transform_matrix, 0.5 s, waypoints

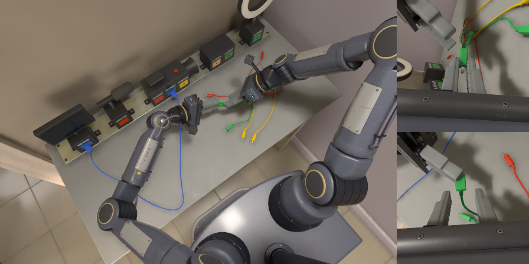R 460 -196 128, 33 64 -69, 53 -74 -42, 34. L 487 -149 108, -12 -94 -32, -24 34 -91, 10. Base. Camera 155 119 954, 31 -17 -94, -57 -82 -4
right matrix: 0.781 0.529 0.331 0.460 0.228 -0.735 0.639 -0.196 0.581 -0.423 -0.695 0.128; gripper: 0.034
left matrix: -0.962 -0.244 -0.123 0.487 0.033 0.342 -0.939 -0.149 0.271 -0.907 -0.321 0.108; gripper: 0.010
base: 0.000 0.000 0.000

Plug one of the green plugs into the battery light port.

right matrix: 0.777 0.532 0.336 0.467 0.225 -0.734 0.641 -0.173 0.587 -0.423 -0.690 0.104
left matrix: -0.962 -0.245 -0.123 0.487 0.033 0.342 -0.939 -0.149 0.272 -0.907 -0.321 0.108; gripper: 0.000
